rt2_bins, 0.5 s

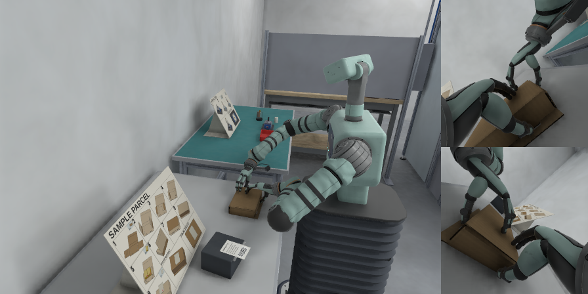R 444 -34 35, 15 42 -89, 28 85 45, 51, tips 13 8 105, 18 70 106, 3 72 105. L 376 11 32, 47 -20 -86, -87 5 -49, 64, tips 13 -3 105, 17 -79 105, 3 -80 105. Base. Camera 261 1252 787, 20 -90 -38, -97 -23 2

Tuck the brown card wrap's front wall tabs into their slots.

0 128 128 128 128 128 128 144 128 128 128 128 128 127 129 127 128 126 128 126 129 147 128 48 128 131 128 128 128 128 128 128 128 128 128 128
